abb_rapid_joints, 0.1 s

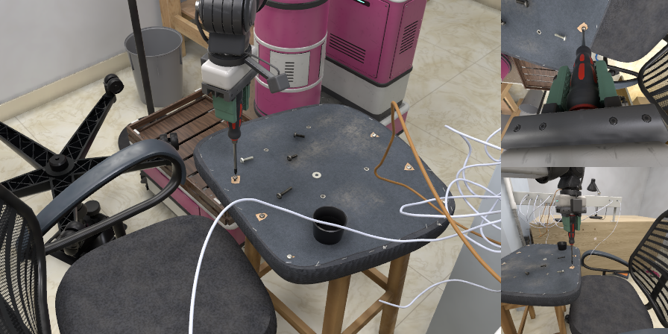R joints -37 98 115 115 0 -98 -72, 551 456 842, 0 0 -100, 95 31 0, 30. Camera 1015 1031 1399, -48 -55 -69, -75 67 -1
MoveAbsJ [-36.7,97.9,114.9,114.7,-0.1,-98.2,-71.7], vmax, fine, tool0;
g_MoveTo 30.1;

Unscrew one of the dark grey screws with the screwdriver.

MoveAbsJ [-36.6,97.9,114.7,114.5,0.0,-98.2,-39.7], vmax, fine, tool0;
g_MoveTo 0.0;
